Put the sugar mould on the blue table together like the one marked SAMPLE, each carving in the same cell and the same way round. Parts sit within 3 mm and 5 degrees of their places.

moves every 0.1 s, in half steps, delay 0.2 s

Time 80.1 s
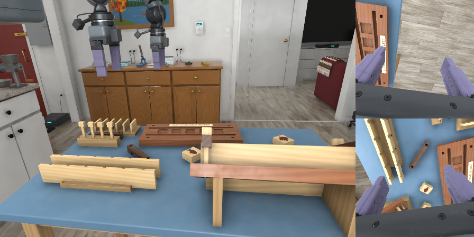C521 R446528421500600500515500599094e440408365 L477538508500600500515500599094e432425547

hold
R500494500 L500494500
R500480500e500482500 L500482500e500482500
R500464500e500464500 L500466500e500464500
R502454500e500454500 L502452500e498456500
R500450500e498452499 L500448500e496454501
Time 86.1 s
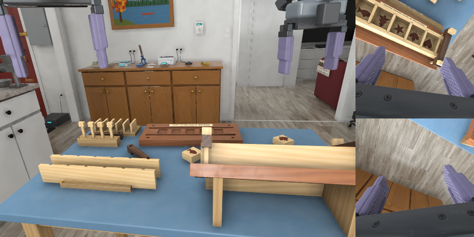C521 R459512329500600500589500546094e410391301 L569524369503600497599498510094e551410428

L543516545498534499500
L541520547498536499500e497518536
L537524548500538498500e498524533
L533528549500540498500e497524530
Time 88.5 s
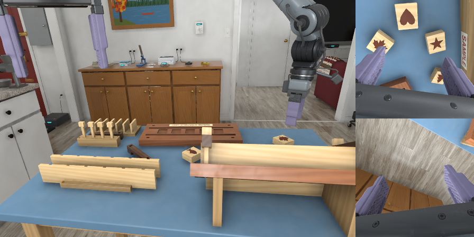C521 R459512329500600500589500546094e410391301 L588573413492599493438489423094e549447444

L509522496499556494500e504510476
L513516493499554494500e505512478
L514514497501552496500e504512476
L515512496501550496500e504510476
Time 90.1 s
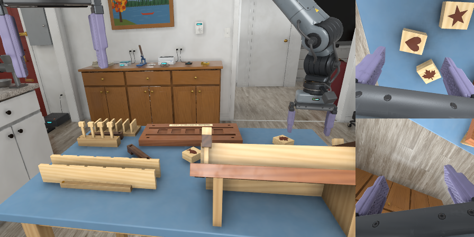C521 R459512329500600500589500547094e411391301 L600581410500600500406500534094e552455429

hold
hold
L500512500500500500480
L500528500
L498548500
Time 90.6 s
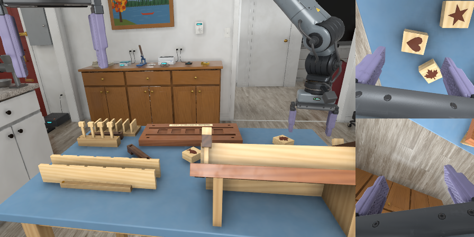C521 R459512329500600500589500546094e411391301 L600581410500600500407500536094e552456428

L499560502500498498500
L498552500
L500534500
L502514501
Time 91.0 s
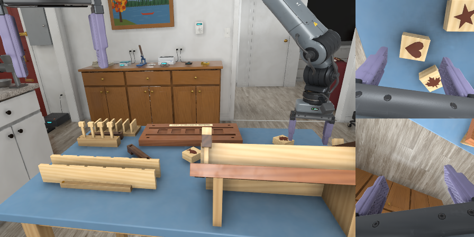C521 R459512329500600500589500546094e411391301 L600590410500600500407500536080e550464423

L500504500
hold
hold
L502514500502502500500
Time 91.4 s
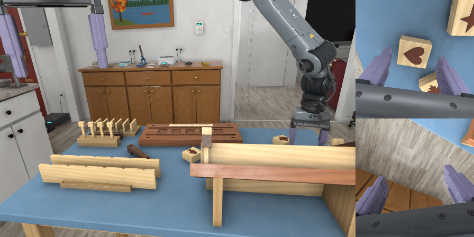C521 R459512329500600500589500546094e411391301 L600595410500600500406500535074e548469420

L504528499
L499534496e480542470
L502530500500500500460e477540475
L502518501500500500460e483530484
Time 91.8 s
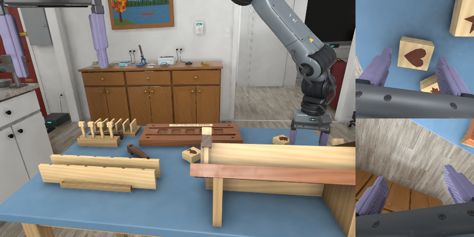C521 R459512329500600500589500546094e411391301 L600598410500600500407500536074e546473417

L500508500500500498460e493514496
L502502501501500498460e498502500
L500500502502500500460
L500500498500500500490
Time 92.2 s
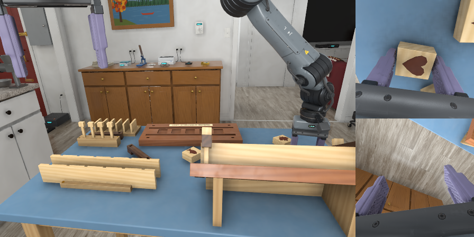C521 R459512329500600500589500546094e410391301 L600602410500600500407500536054e542479413

L500500498500500500490
L500500500500500500490
hold
hold
hold
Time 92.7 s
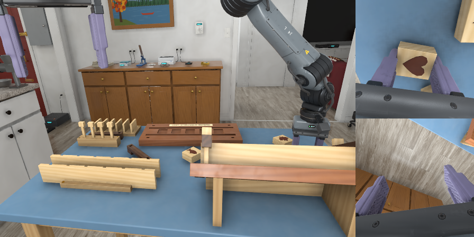C521 R459512329500600500589500546094e410391301 L600602410501600501407500536053e543479413

hold
L500488500
L499474502500498500500
L494452508500492500500
L477442516500482502500
L454456537500462500500
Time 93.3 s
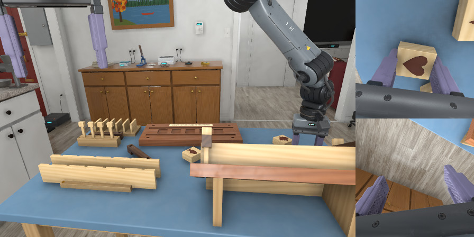C521 R459512329500600500589500546094e410391301 L600600410501600501407501536053e545475416

L431480553498442500500
L420496560498434500500
L420498558499434502500
L418500558499434502500
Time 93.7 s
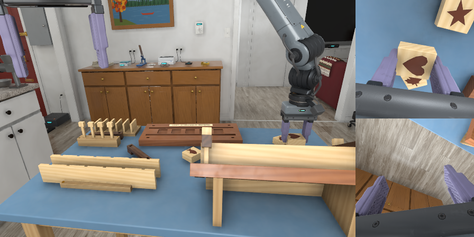C521 R459512329500600500589500547094e410391301 L591591417501600501400501508053e550458433

L421500562500432500500
L421500562500432500500
L420500560500432500500
L420500560500432500500
